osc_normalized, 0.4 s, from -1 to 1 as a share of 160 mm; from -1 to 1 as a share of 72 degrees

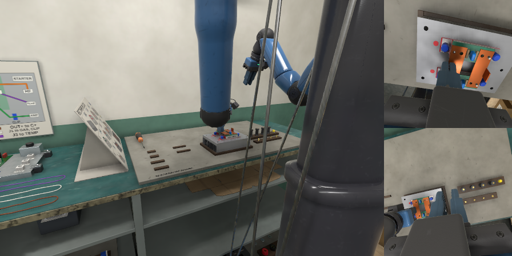R 576 -35 339, 43 15 -89, 34 -94 0, 14. L 467 119 115, 0 0 -100, 39 -92 0, 1. Base. Camera -429 287 386, 96 -3 -28, -3 -100 -1

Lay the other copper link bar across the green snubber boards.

[0.000, 0.000, 0.000, 0.000, 0.000, 0.000, 0.71, 0.001, -0.002, -0.037, 0.000, 0.000, 0.000, 1.00, 0.000, 0.000, 0.000]
